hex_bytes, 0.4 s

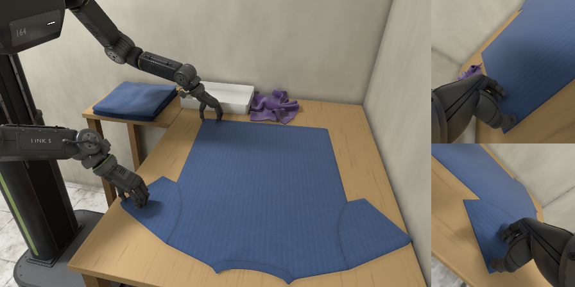R -225 593 642, 0 100 0, 98 0 -18, 41, tips 12 12 105, 18 66 106, 4 66 106, -10 67 102, -23 68 92. L -20 593 1106, 0 100 0, -98 0 18, 42, tips 13 -12 105, 18 -66 105, 4 -67 105, -10 -67 102, -24 -69 92. Base. Camera 612, 0 54 84, 100 0 0

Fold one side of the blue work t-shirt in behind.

7FA80083D8008008007C88008008008008008008008008008008008008008008007FB8048438008008007B0800800800800800800800800800800800800800800800800800800
